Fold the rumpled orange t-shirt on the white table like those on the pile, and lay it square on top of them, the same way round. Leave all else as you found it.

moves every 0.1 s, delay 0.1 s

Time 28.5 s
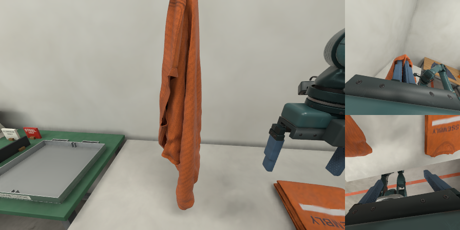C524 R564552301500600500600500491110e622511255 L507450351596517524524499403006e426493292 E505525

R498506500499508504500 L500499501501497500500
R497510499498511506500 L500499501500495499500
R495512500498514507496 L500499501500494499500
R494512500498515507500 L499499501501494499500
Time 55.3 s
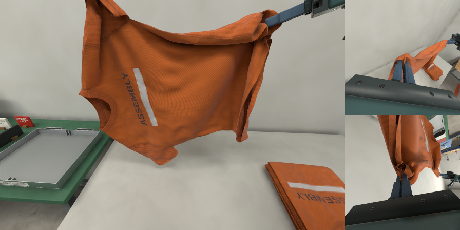C529 R563492358428537559437501422004e617502259 L449477366568542560566500425006e394503279 E503530

hold
hold
hold
hold
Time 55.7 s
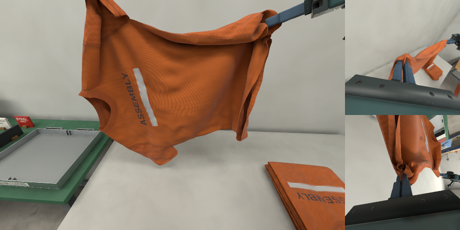C529 R563492358428537559437501422004e617502259 L449477366568542560566500425006e394503279 E503530

hold
hold
hold
hold
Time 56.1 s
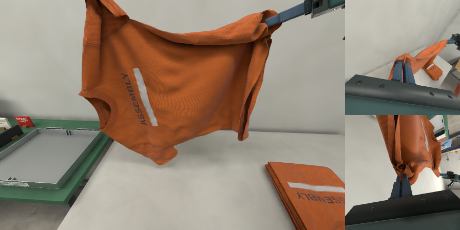C529 R563492358428537559437501422004e617502259 L449477366568542560566500425006e394503279 E503530

hold
hold
hold
hold
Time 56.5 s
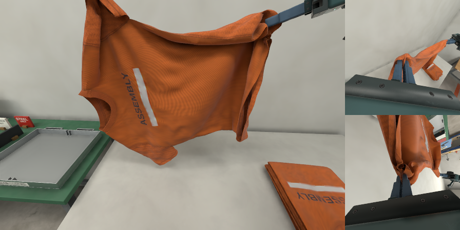C529 R563492358428537559437501422004e617502259 L449477366568542560566500425006e394503279 E503530

hold
B504497500
B513490500
R501501501 B523483500
B526480500
B520484500
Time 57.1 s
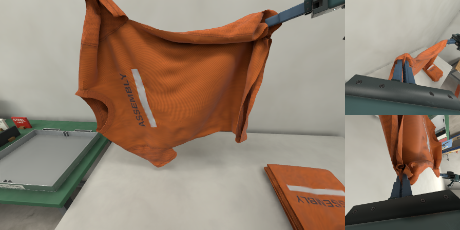C529 R563491358428537559437501422004e619502262 L449477366568541560566500425006e395503281 E503530

B509493500
hold
hold
hold
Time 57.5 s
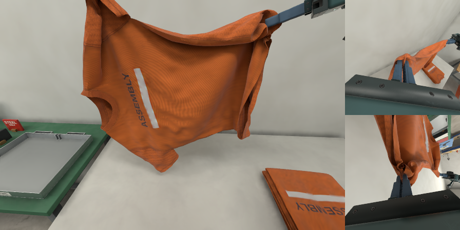C530 R563492358428537558437500422004e616502259 L449478367568542560566500425006e393503279 E503530

hold
hold
hold
hold
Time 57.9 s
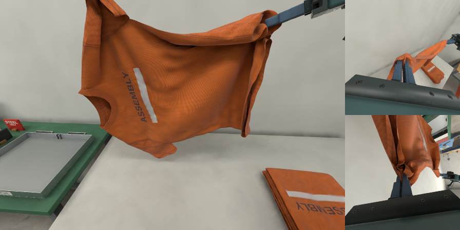C529 R563492358428538558437500422004e617502259 L449477366568542560566500425006e393503279 E503530

hold
hold
hold
hold
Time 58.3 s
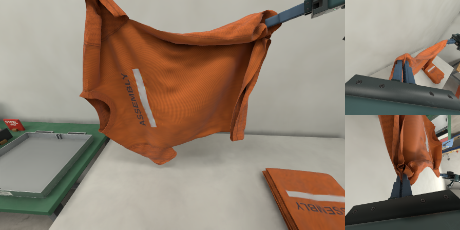C529 R563492358428537559437501422004e617502259 L449477366568542560566500425006e393503279 E503530

hold
hold
R501504505500501500500 L501501505501499499500
R502508512500502500500 L503503512502498499500
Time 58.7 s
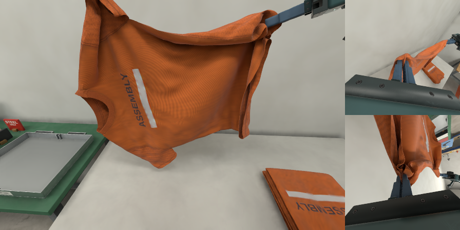C529 R563492358428537559437501422004e617502259 L449477366568542560566500425006e394503279 E503530

R504513519501504501500 L504506519502497498500
R505515523501505501500 L505506523502496497500
R506517523501505501500 L505506524503496497500
R505516524501505501500 L506506524504496498500
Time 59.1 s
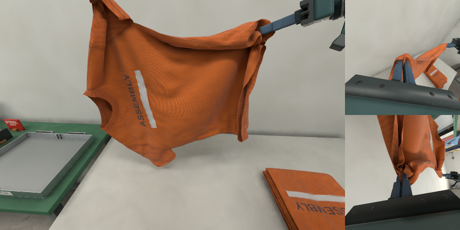C529 R564496364430537562434501425004e616504263 L450479372567539563569500427006e395504282 E503530

R505516524501506501500 L506507524503495498500
R505516524501506501500 L505506524503495497500
R506517524501505501500 L505506524503496497500
R506517524501505500500 L505506524504496497500
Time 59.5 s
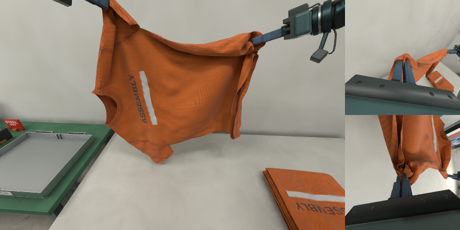C529 R567504376435535568428500431004e615506268 L453482384563533570574501433006e398506286 E503530

R506517524501506500500 L506507524503495497500
R506516524501506501500 L506507524503495497500
R505516524501505501500e491504514 L505506524503495497500
R506517524501505501500 L505506524503496497500
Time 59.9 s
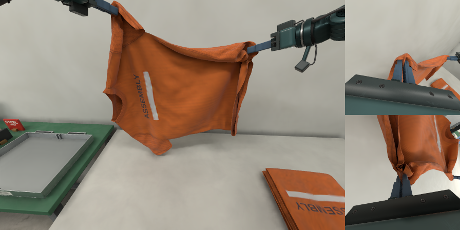C529 R569511386440534573423501437004e612510274 L456485394560528575578501437006e402507291 E503530

R506517524501506501500 L504506524503496498500
R506516524501506501500 L505507524504495498500
R505516524500506501500 L506506524504495497500
R506516523500505501500 L505507524503495497500
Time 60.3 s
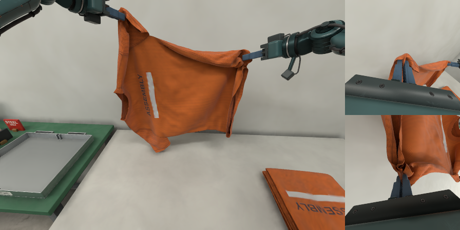C529 R571517395445532577419500442004e608513280 L457488403557523579581501442006e408509296 E503530

R504513519501504500500 L504505519502496498500
R503509513501503500500 L502504513502497499500
R502504505
R501501501 L500500501
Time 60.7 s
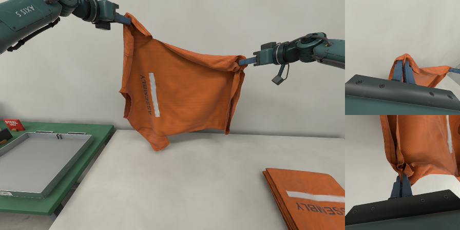C529 R573523405450531581415500447004e604517286 L460491412552518583585500447006e413511300 E503530

R500500500500501500500
R500500500
hold
hold
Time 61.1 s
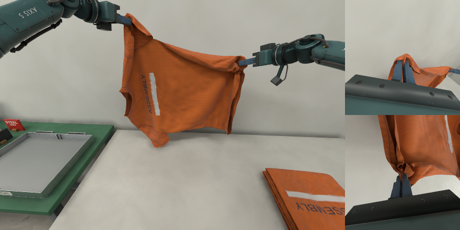C529 R574524405451531581414500448004e604517286 L460491413552517584585501447006e414512300 E503530

hold
hold
hold
hold
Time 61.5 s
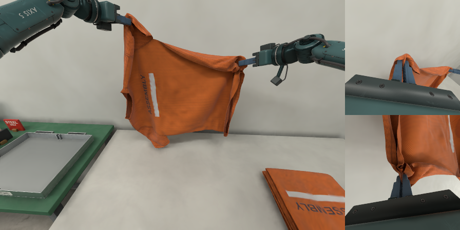C529 R574524405451531581414500448004e604517286 L460491413552517584585501447006e414512300 E503530

hold
hold
hold
hold
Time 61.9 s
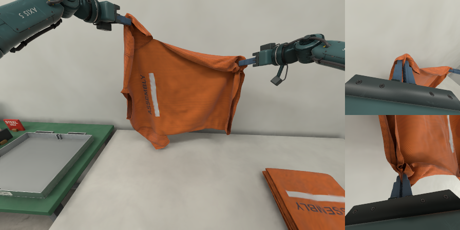C529 R574524405451531581414500448004e604517286 L460491413552517584585501447006e414512300 E503530

hold
hold
hold
hold
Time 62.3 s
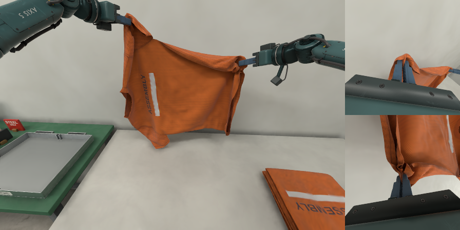C529 R574524405451531581414500448004e604517286 L460491413552517584585501447006e414512300 E503530

hold
hold
hold
hold
